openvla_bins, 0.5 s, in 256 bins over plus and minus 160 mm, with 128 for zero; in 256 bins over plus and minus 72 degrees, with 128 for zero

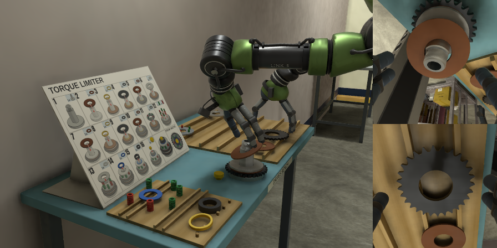R 289 3 1193, 0 96 28, 85 14 -51, 116, tips 0 -67 145, 12 66 147, -12 66 146. L 154 31 921, 46 85 25, -28 -12 95, 100, tips 0 60 146, 12 -57 146, -12 -57 147. Base. Camera 392, 0 -96 -28

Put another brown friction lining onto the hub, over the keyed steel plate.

128 128 128 128 128 128 235 128 128 128 128 128 128 128 128 128 128 145 133 128 128 127 179 128 120 128 128 134 128 128 134 128 128 128 128
